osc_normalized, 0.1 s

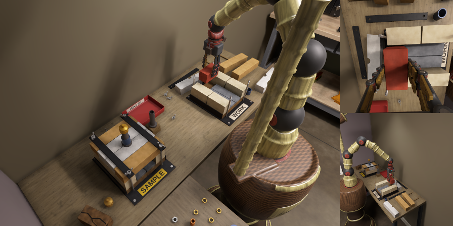R 563 -7 170, 0 0 -100, -92 -39 0, 56. Base. Camera -327 612 981, 62 -26 -74, -39 -92 0

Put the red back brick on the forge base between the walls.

[0.004, 0.002, -0.022, -0.011, -0.005, 0.007, 0.33, 0.000, 0.000, 0.000]
